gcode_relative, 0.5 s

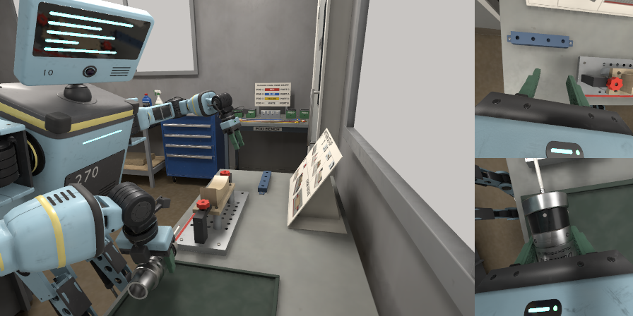R 406 -208 66, -2 28 -96, 100 9 1, 63. L 473 445 191, 37 -7 -93, -17 -99 0, 52. Base. Camera 714 -667 508, -21 93 -32, 98 21 -2

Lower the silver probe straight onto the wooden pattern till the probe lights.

T1 G91 G1 X-11.1 Y46.2 Z70.1 A-14.6 B-1.8 C24.2 S52.8
